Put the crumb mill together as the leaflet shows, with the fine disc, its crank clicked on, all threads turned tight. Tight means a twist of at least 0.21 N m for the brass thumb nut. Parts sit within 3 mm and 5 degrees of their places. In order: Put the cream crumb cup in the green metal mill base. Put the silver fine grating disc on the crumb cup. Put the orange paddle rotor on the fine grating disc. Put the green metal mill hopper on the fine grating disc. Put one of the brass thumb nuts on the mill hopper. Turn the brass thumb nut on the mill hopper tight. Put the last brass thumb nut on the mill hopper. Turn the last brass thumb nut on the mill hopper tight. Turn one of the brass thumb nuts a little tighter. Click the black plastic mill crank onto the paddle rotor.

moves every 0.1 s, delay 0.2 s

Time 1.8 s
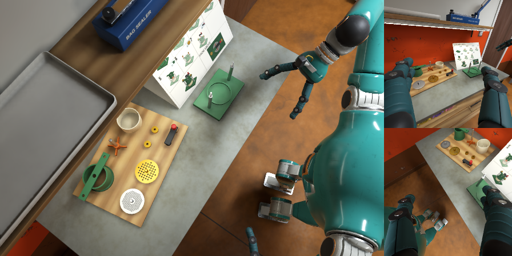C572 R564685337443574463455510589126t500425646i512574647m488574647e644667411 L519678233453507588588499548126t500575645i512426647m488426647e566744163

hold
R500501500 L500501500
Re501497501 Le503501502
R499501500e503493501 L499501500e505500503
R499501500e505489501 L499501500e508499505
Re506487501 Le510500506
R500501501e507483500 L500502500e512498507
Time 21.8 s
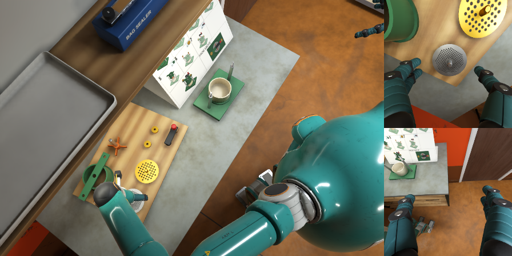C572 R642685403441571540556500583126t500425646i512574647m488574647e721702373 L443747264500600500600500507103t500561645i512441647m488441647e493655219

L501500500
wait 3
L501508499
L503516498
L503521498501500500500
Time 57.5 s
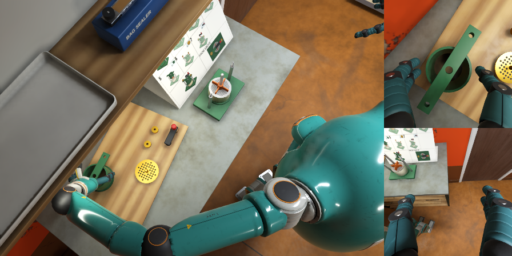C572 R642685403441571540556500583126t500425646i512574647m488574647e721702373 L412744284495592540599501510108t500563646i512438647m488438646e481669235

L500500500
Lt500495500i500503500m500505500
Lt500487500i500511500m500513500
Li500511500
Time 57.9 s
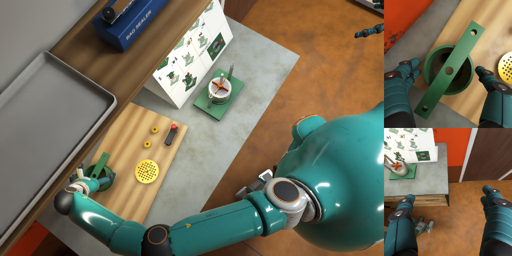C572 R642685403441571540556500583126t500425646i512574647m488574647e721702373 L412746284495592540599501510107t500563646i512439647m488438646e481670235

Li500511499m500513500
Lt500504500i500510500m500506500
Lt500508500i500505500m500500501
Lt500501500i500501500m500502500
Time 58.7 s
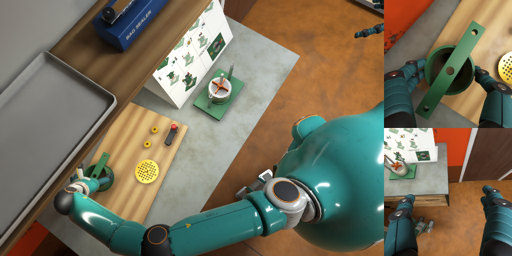C572 R642685403441571540556500583126t500425646i512574647m488574647e721702373 L412746284495592540599501510084t500554646i512454647m488453647e481670235

Li500513499m500515499
hold
Lt500485500m500514499
L500500500500500500500
L500499500
L501494500
L500489500
L500484500
L500483500
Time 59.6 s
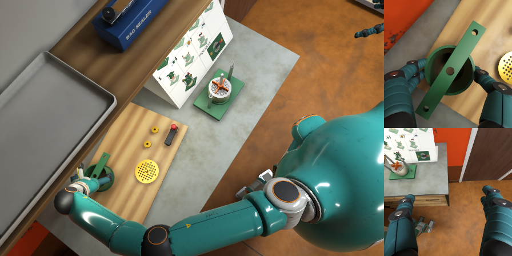C572 R642685403441571540556500583126t500425646i512574647m488574647e721702373 L412746284495592539599501510082t500554645i512455646m488454647e481669235

L500485500
L500489500
hold
hold
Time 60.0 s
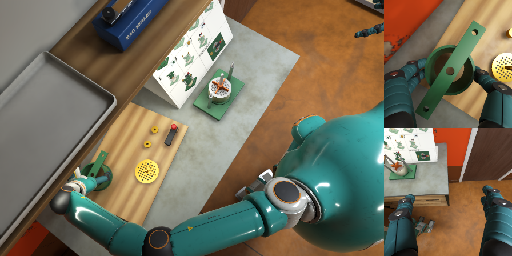C572 R642684403441571540556500583126t500425646i512574647m488574647e721702373 L412739285495592540599501510082t500554645i512455646m488454647e482667234

hold
hold
hold
L505496503
L511494506
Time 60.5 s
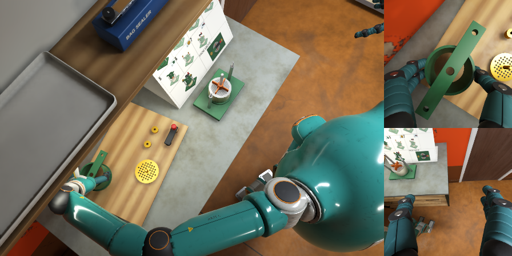C572 R642685403441571540556500583126t500425646i512574647m488574647e721702373 L412738284495592540599501510082t500554645i512455646m488454647e482667234

L520493512500500502500
L528493517499500503500
L535491524497501504500
L540488528496500506500
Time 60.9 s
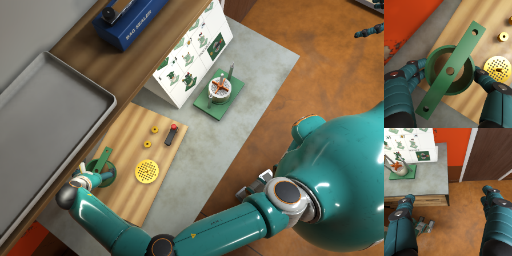C572 R642684403441571540556500583126t500425646i512574647m488574647e721702373 L418737288493592539599503510082t500554645i512455646m488454647e484664230

L543485531495500509500
L543484531495500510500
L543483533494499511500
L542482533494499511500
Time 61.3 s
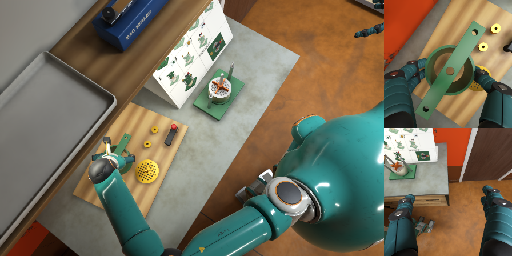C572 R642685403441571540556500583126t500425646i512574647m488574647e721702373 L435731301483593533598515509082t500554645i512455646m488454647e488660224

L541480533495499511500
L540480532495500510500e491497523
L541480533495500508500e488497530
L540479532496501505500
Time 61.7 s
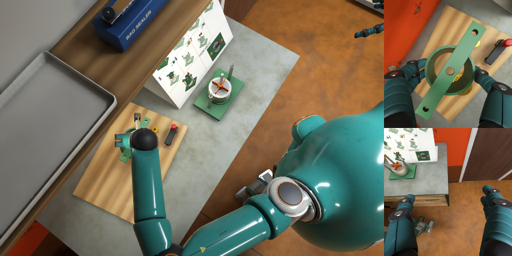C572 R642685403442571540556500583126t500425646i512574647m488574647e721702373 L453724315467591525594532508082t500554645i512455646m488454647e487659226

L540481531
L540480532499502500500
L540480532500503497500
L540480531501504494500e496492533
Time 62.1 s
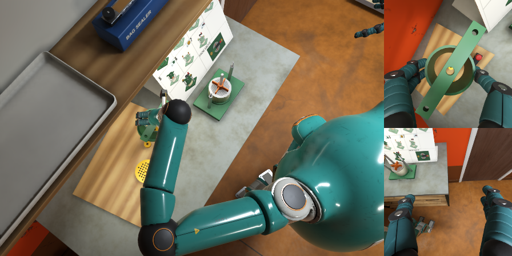C572 R642685403442571540556500583126t500425646i512574647m488574647e722702373 L470715329461590521592539505082t500554645i512455646m488454647e483658240

L539481531503504491500e500490531
L539482530504504489500
L540483531505504488500
L540484531506505488500
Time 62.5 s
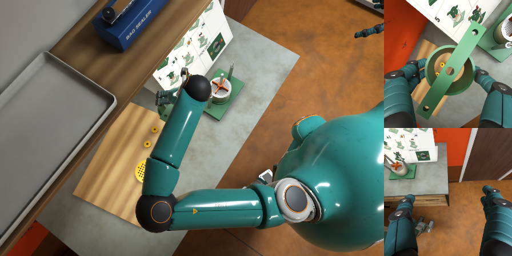C572 R642685403442571540556500583126t500425646i512574647m488574647e722702373 L487707343471592526596529501082t500554645i512455646m488454647e481655255

L541487531506505488500
L541489531505504488500
L539494529504504490500e504499528
L537498527503503493500e505499528
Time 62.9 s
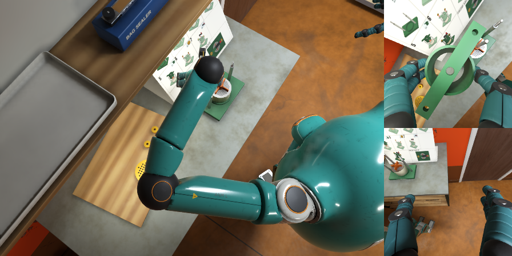C572 R642685403442571540556500583126t500425646i512574647m488574647e721702373 L505701356490593534599512496082t500554645i512455646m488454647e481654266

L533503524503502495500e506500527
L527506520502502497500
L520510514
L514515509
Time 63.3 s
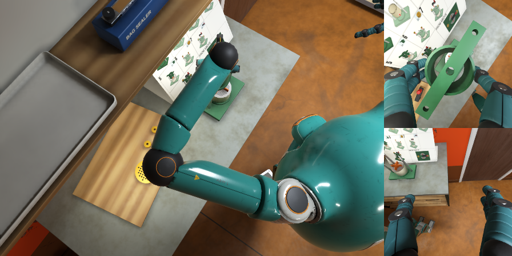C572 R642685403441571540556500583126t500425646i512574647m488574647e722702373 L520701368500592538600503493082t500554645i512455646m488454647e483654279

L506520505501500499500
L502525501
L500527499
L500523500
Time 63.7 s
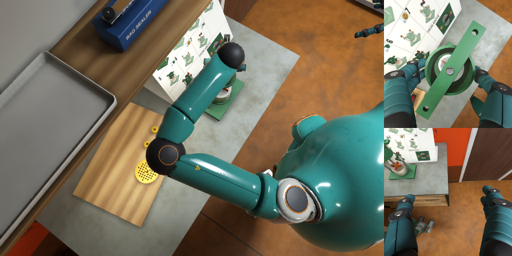C572 R642685403441571540556500583126t500425646i512574647m488574647e722702373 L525709372502592539600501492082t500554645i512455646m488454647e484656285

L500518500
L500512500
L500506499
hold
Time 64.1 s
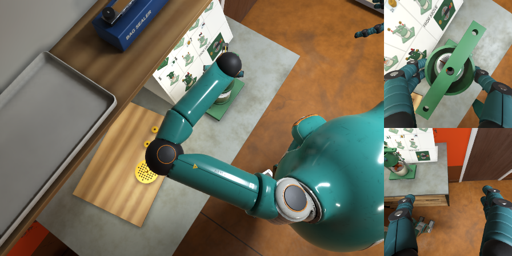C572 R642685403441571540556500583126t500425646i512574647m488574647e722702373 L525718371502592539600501492082t500554645i512455646m488454647e483661286

hold
L500499500
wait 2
L501499501500500501500
L502500501
hold
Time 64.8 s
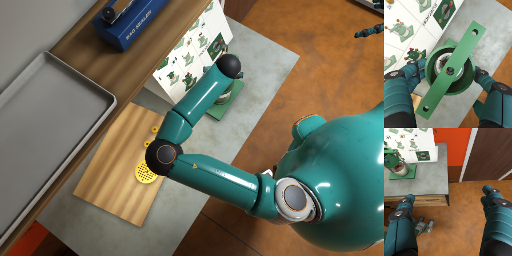C572 R642685403441571540556500583126t500425646i512574647m488574647e722702373 L525719371502592539600501492082t500554645i512455646m488454647e483662286

L501502500
L500505500
L500507499
L500508499
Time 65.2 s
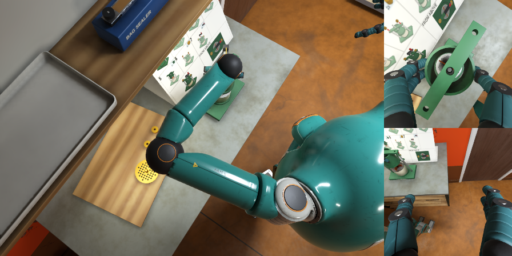C572 R642685403441571540556500583126t500425646i512574647m488574647e722702373 L526720372501592539600502492082t500554645i512455646m488454647e483663287

L500508500e500501501
L500510500e500500501
L500509500e500503502
L500505500
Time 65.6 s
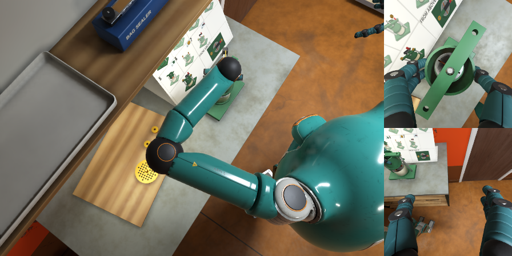C572 R642685403441571540556500583126t500425646i512574647m488574647e722702373 L526724372501592539600502492082t500554645i512455646m488454647e483664287

hold
hold
hold
hold
L500505499
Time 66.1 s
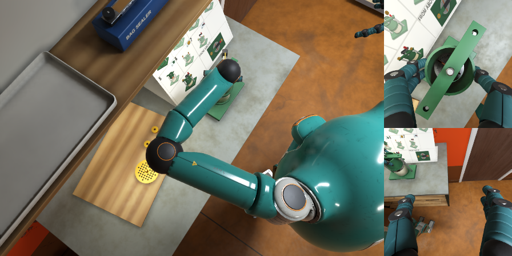C572 R642684403441571540556500583126t500425646i512574647m488574647e721702373 L526727372501592539600502492082t500554645i512455646m488454647e483665288

L500510499
L500512500
L500510500
L500506500
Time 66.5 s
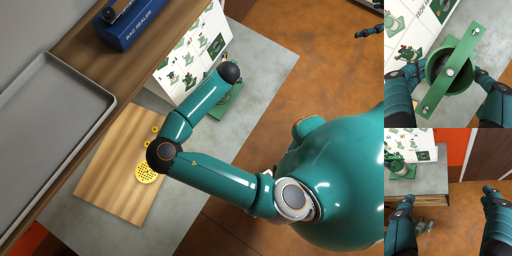C572 R642685403441571540556500583126t500425646i512574647m488574647e721702373 L526730372501592539600502492082t500554645i512455646m488454647e483666288

hold
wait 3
L500501500t500492501i500506500m500507500
Lt500501500i500500501m500500501
Lt500501500i500498500m500498500
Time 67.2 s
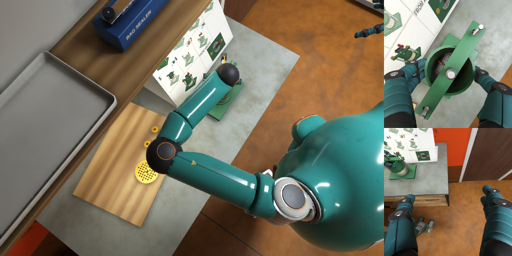C572 R642685403441571540556500583126t500425646i512574647m488574647e721702373 L526732372501592539600502492084t500555645i512454647m488453647e482668288

Lt500502500i500498500m500497500
Lt500503500i500497500m500497500
Lt500506500i500491500m500492500
Li500489500m500490500
Lt500502500
hold
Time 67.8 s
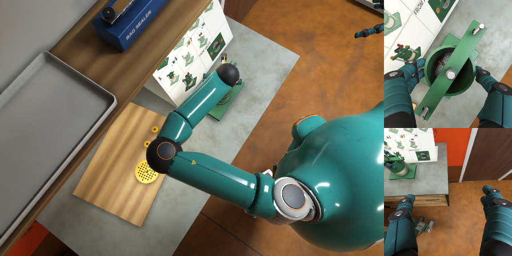C572 R642685403441571540556500583126t500425646i512574647m488574647e721702373 L526732372501592539600502492092t500559645i512450647m488449647e482668288

Lt500499500
hold
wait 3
L500489500
L501478499t500495500i500504500m500503500
